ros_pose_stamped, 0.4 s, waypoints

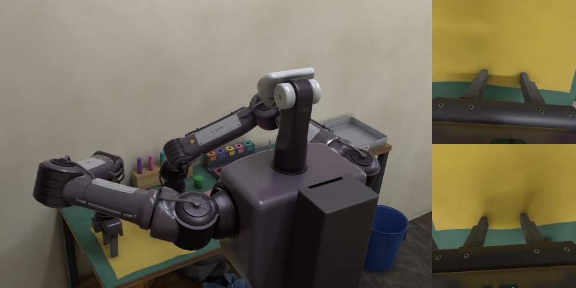R 478 90 16, 0 0 -100, 100 4 0, 54. L 470 301 15, 0 -1 -100, -100 -3 0, 54. Base. Camera -713 619 1038, 76 -43 -49, -47 -88 4
right_pose: {position: {x: 0.4780, y: 0.0900, z: 0.0156}, orientation: {x: 0.694, y: 0.720, z: 0.000, w: 0.002}}
right_gripper: {position: 0.0540}
left_pose: {position: {x: 0.4698, y: 0.3009, z: 0.0145}, orientation: {x: 0.719, y: -0.695, z: 0.002, w: 0.003}}
left_gripper: {position: 0.0540}
base: {forward: 0.0000, left: 0.0000, turn_left: 0.000}

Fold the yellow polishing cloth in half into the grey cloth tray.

right_pose: {position: {x: 0.4771, y: 0.0900, z: 0.0137}, orientation: {x: 0.694, y: 0.720, z: 0.000, w: 0.002}}
left_pose: {position: {x: 0.4698, y: 0.3006, z: 0.0118}, orientation: {x: 0.720, y: -0.694, z: 0.002, w: 0.002}}
